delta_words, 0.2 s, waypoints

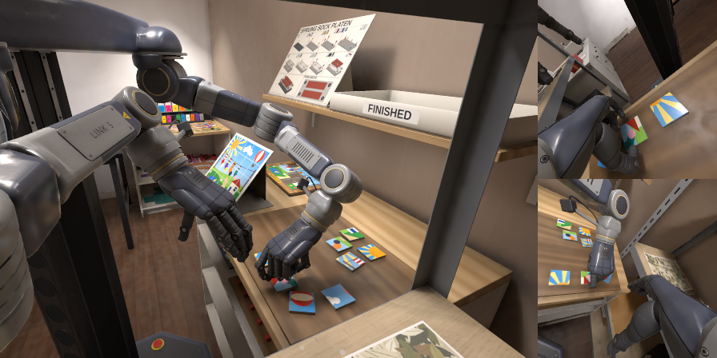R -91 283 400, 0 100 0, 97 0 -26, 96, tips 15 -12 123, 21 106 124, 4 106 125, -13 107 122, -28 104 102. L 36 429 480, 0 100 0, 92 0 39, 36, tips 15 -12 112, 15 -82 113, 6 -43 74, -10 -40 66, -21 -40 59. Base. Camera 458, 0 39 92, 100 -1 0

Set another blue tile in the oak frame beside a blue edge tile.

R right 0 L left 1 down 7 away 1 cw 1 open 1t500501500i500500500m500500500r500500500l500500500 B500500500
